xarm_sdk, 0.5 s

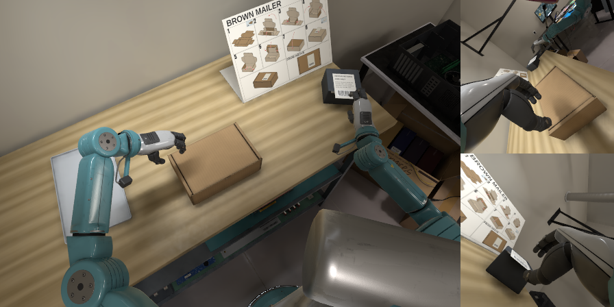R 544 -481 107, 65 -44 -61, 51 -35 79, 43, tips 15 18 124, 21 76 126, 4 76 126. L 627 121 176, 9 -17 -98, -3 98 -18, 44, tips 15 -17 125, 21 -76 125, 4 -76 126. Base. Camera 180 175 913, 43 -23 -87, -49 -87 -1
right.set_servo_cartesian([544.3, -480.5, 107.1, 127.9, -0.1, 55.9])
right.set_gripper_position(382)
right.move_thumb(14.9, 17.8, 124.4)
right.move_index(21.0, 76.4, 125.8)
right.move_middle(4.1, 75.6, 125.7)
left.set_servo_cartesian([627.1, 121.3, 175.6, -169.7, 4.6, -177.7])
left.set_gripper_position(390)
left.move_thumb(15.3, -16.6, 124.8)
left.move_index(21.0, -75.6, 125.3)
left.move_middle(3.8, -75.7, 125.5)
base.move(0.0, 0.0, 0.0)

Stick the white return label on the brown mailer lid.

right.set_servo_cartesian([586.3, -505.9, 79.1, 125.3, 0.1, 55.9])
right.set_gripper_position(276)
right.move_thumb(14.9, 20.7, 124.5)
right.move_index(21.0, 71.8, 125.6)
right.move_middle(4.2, 71.9, 125.5)
left.set_servo_cartesian([627.2, 121.4, 175.9, -169.7, 4.6, -177.7])
left.set_gripper_position(270)
left.move_thumb(15.2, -20.9, 124.7)
left.move_index(20.9, -72.5, 125.2)
left.move_middle(3.8, -72.0, 125.4)
